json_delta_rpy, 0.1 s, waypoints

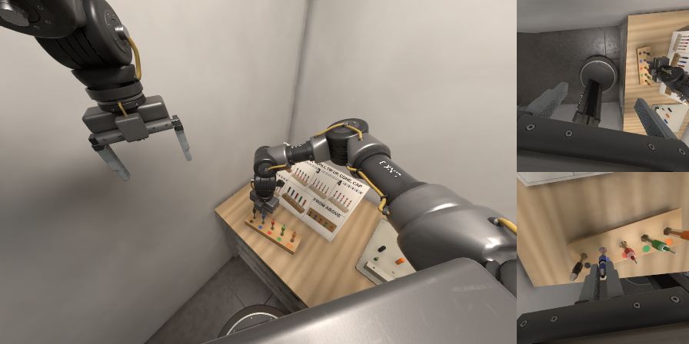R 499 -137 133, 1 0 -100, -79 -61 0, 11. L 431 119 542, -8 -2 -100, 25 -97 0, 110. Base. Camera 128 -20 786, 67 -17 -72, -24 -97 0

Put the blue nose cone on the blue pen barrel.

{"right": {"position": {"x": -0.7, "y": 0.1, "z": -6.5}, "rotation": {"roll": -0.1, "pitch": 0.1, "yaw": -0.9}, "grip": 0.08}, "left": {"position": {"x": 0.0, "y": -0.1, "z": -0.1}}, "base": {"forward": 0.0, "left": -0.1, "turn_left": 0.0}}
